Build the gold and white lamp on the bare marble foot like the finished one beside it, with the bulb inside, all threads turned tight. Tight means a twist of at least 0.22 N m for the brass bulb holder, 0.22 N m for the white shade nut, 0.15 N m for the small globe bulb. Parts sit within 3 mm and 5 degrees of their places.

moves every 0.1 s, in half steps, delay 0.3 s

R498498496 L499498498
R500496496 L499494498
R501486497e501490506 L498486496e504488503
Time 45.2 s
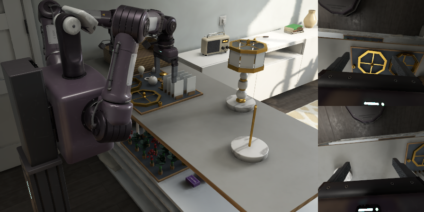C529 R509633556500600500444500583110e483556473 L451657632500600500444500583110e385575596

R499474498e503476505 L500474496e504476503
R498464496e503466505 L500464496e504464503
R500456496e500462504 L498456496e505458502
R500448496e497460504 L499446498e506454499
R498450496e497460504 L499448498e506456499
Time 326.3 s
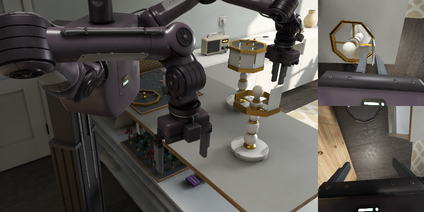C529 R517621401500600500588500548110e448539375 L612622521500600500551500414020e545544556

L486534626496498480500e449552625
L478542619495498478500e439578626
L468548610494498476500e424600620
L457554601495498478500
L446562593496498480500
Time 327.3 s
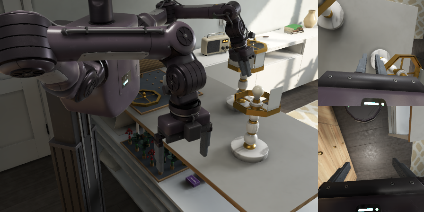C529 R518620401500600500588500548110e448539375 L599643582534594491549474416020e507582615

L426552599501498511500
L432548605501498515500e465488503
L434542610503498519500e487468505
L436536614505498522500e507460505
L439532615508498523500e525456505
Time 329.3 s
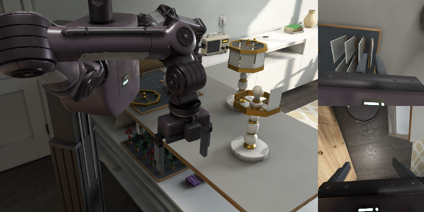C529 R518620401500600500588500548110e448540375 L548680673500600500556500417020e507584615

L498538496
L498552496
L497552495500498500500
L497538495
L496518497
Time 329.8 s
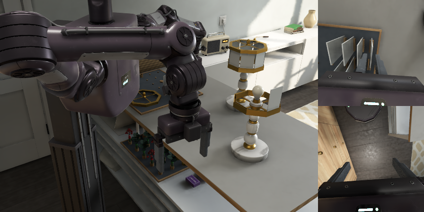C529 R518620401500600500588500548110e449540375 L548685673500600500556500417020e508585615

L497504499
L497498499
hold
L497498499500500500480
hold
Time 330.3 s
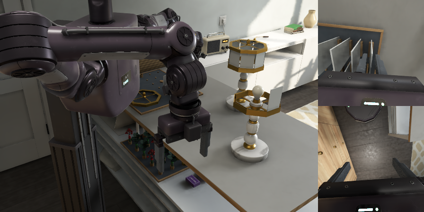C529 R518620401500600500588500548110e448540375 L548694672500600500557500418020e510588613

hold
hold
hold
hold
hold
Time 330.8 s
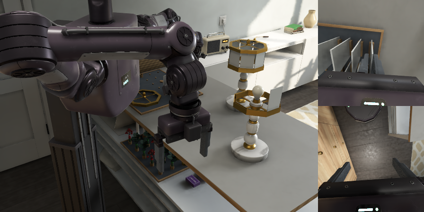C529 R518620401500600500588500548110e449540375 L548694672500600500557500418004e510588613

hold
hold
L498496496
L499496494
L499496494
L499496494499500498500
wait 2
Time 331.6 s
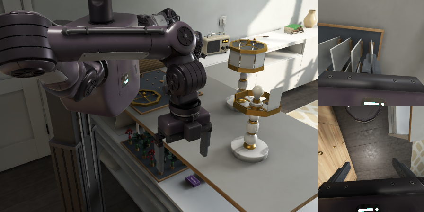C529 R518620401500600500588500548110e449540375 L548694672499600501557501418002e510588614

hold
R496492497e503490501 L500488496e504494498
R496476497e503474501 L500472496e504478498
R497462499e504460503 L500458496e504466498
R497458499e505456502 L499456494e502462499
R496464497e504460500 L497462495e504464498
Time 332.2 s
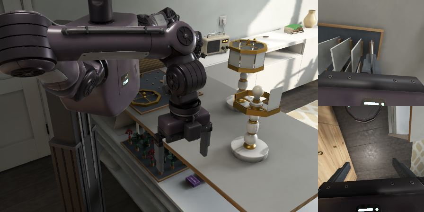C529 R518620401500600500588500548110e448539375 L548694672500600501557501418002e510587614

R496478497e504474500 L495476498e504478498
R497494499
hold
hold
hold
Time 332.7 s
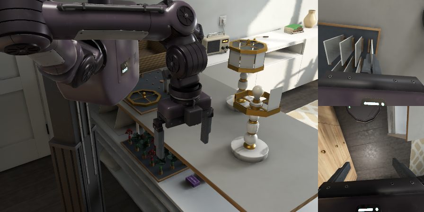C529 R517610401500600500588500548110e448529375 L548684672500600500557500418002e510577614

hold
L501484488
L503470471
L507450446500502500500
L510430422498506501500
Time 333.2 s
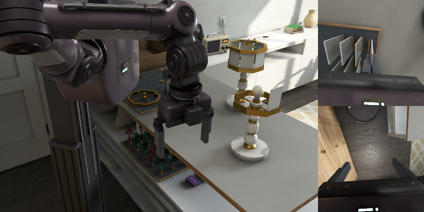C529 R518610401500600500588500548110e449529375 L548684671500600500557500418002e510577614

L511418406497510504500
L511414399497514504500e444490510
L513414398496516505500e462486505
L513416398496516505500e484472500
L511422399497516506500e496462497
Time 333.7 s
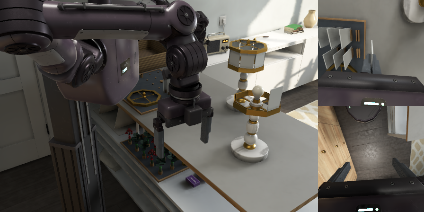C529 R517610401500600500588500548110e449529375 L552667653499600500552500415002e494570618

L510426401496518505500e504460495
L508432405496518505500e510454493
L506434406495516503500e517446489
L505434400495518503500e519442485
L506432392495520503500e520442482
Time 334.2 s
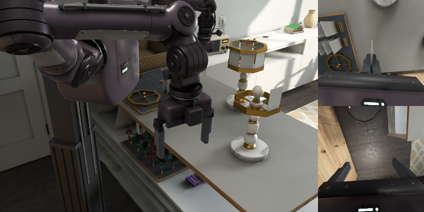C529 R518610401500600500588500548110e449529375 L556645626495600498537500407002e488562619

L505434384496522502500e523444479
L504442377497522499500e525444475
L507458374496522497500e531444470
L513474373496522497500e544438460
L525490373498522496500e561434444
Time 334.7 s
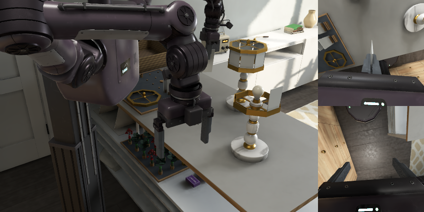C529 R518610401500600500588500548110e449529375 L558627597493600497519498402002e492546614

L538502373498522496500e576448439
L552508377499520494500e588468436
L562508383499518494500e591482433
L566508387499518494500e589486420
L566506390499516494500e585496418
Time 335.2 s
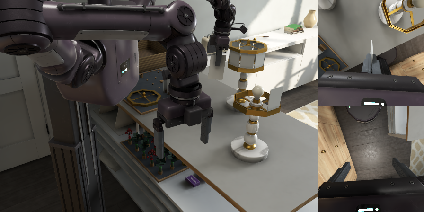C529 R518610401500600500588500548110e449529375 L565623562494600499497498400002e506529601

L565504397499514494500e581516427
L563506409499512494500e575532437
L555508425500510496500e564536443
L547506436499506498500e552532445
L537508446499504498500e540522447
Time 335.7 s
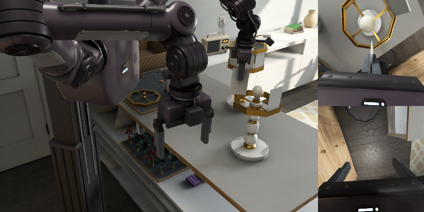C529 R518611401500600500588500548110e448529375 L583626532498600500481500402002e530527581

L529508457499504498500e529514453
L521508471e523520467
L513510482499500498500e520526482
Le513518491
L501502502
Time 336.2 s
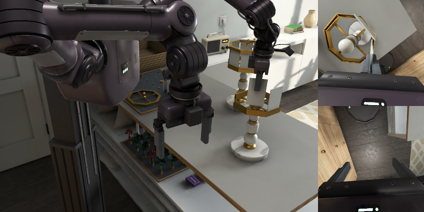C529 R518610401500600500588500548110e448529375 L594629516499600500475500403002e542534567

hold
hold
hold
hold
L497498504
L498498505
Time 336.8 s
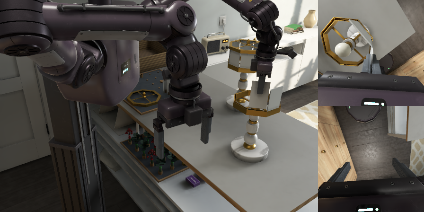C529 R518610401500600500588500548110e448530375 L596630514500600500475500403002e545537565

hold
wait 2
L498502501
L497506499
L497508499
L496510502
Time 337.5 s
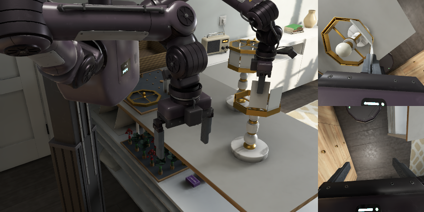C529 R518610401500600500588500548110e448530375 L596630515500600500475500403002e545537565

L497510504
L498510501
L498510501
L498510501
L498508501
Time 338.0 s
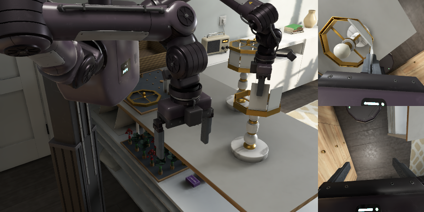C529 R518610401500600500588500548110e448530375 L596633514500600500475500403002e545538565

L496508502
L496510502
L496510502
L499506503
hold
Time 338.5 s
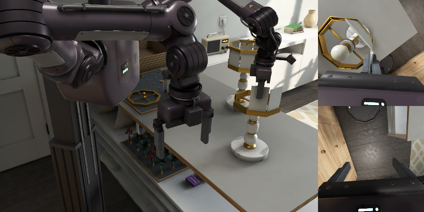C529 R518610401500600500588500548110e448530375 L596636514500600500475500403002e546539565

hold
hold
L496498502500500500518
hold
hold
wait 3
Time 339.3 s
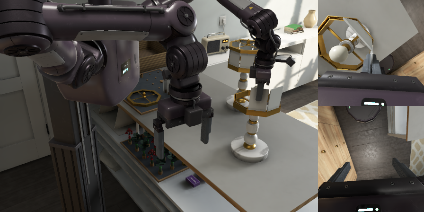C529 R518610401500600500588500548110e448530375 L596637514500600500475500403002e546540565

L498490501
L498474501
L498452501
L496432502
L493432513e486480508
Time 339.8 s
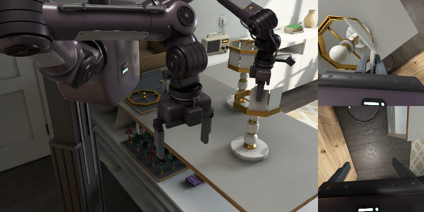C529 R518610401500600500588500548110e448530375 L596637514500600500475500403020e546540565

L487452534500498500500
L479474566500494500500
L470488600501492502500e459488567
L462494623501490502500e448488576
L458498629501486502500e441490575
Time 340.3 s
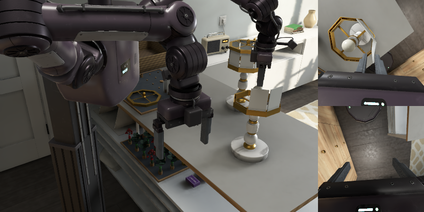C529 R517611401500600500588500548110e448530375 L595622517500600500476500403020e542534569

L457504627504484503500e437486561
L456508626504482503500e437484548
L458512625504482503500e437488543
L455520624504480503500e442504545
L453530623504480503500e446506538
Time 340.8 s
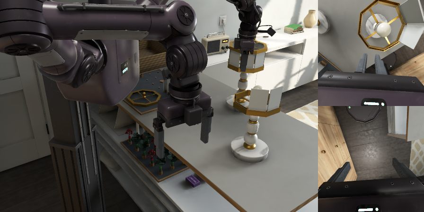C529 R517610401500600500588500548110e448529375 L585621550499600501487501401020e526531590

L448540619504480503500e448512535
L446548615505478502500e451520536
L443554610504476500500e454520532
L442556606504476498500e455510522
L439558606502478499500
